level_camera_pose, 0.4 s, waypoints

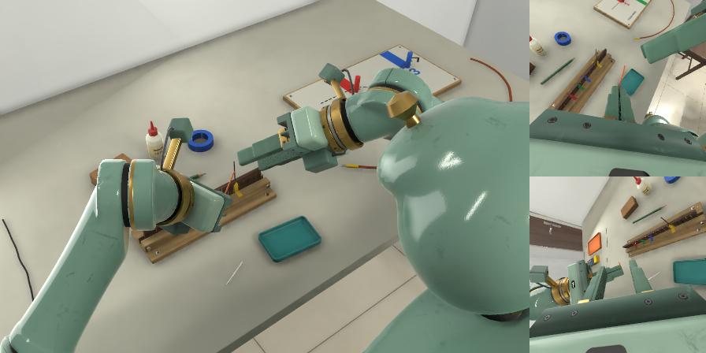R -9 516 558, -82 56 13, 54 67 50, 40. L -63 569 528, 40 69 61, 83 0 -55, 1. Camera 1491, 0 70 71, 100 -1 0
R498629389418556513554567550040 L484642382540569561583500445001

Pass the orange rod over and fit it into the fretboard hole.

R498629390418556514554567550040 L485642382540569561583500445000
